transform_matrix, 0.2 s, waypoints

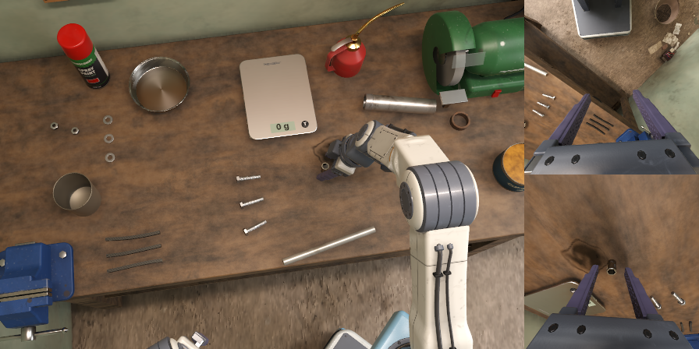R 655 -470 32, 29 8 -95, -26 97 0, 49. L 622 43 235, 0 0 -100, 0 100 0, 80. Camera 542 -64 1210, 18 -24 -95, -80 -60 0
right matrix: -0.920 -0.257 0.295 0.655 -0.245 0.966 0.081 -0.470 -0.305 0.002 -0.952 0.032; gripper: 0.049
left matrix: -1.000 0.000 0.000 0.622 0.000 1.000 0.000 0.043 0.000 0.000 -1.000 0.235; gripper: 0.080

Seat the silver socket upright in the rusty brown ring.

right gripper: 0.009
left matrix: -1.000 0.000 0.000 0.622 0.000 1.000 0.000 0.042 0.000 0.000 -1.000 0.235
